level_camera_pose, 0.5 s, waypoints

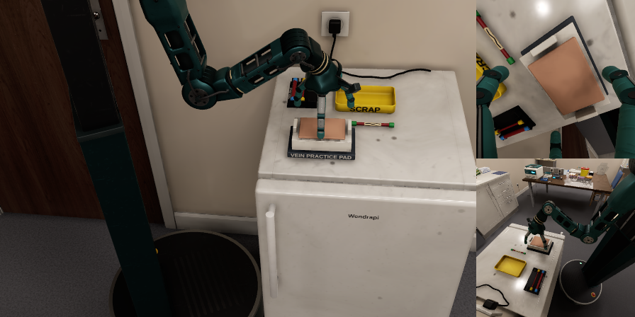R 158 890 1190, 3 100 8, -94 5 -34, 144, tips 0 -81 153, 69 40 153, -69 40 153. Base. Camera 987, -5 66 75, 100 7 0
R539722548503600508406505466144t500500500i500500500m500500500 B500500500

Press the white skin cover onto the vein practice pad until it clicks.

R539724546502600504406503466105t500515500i480488500m520489499
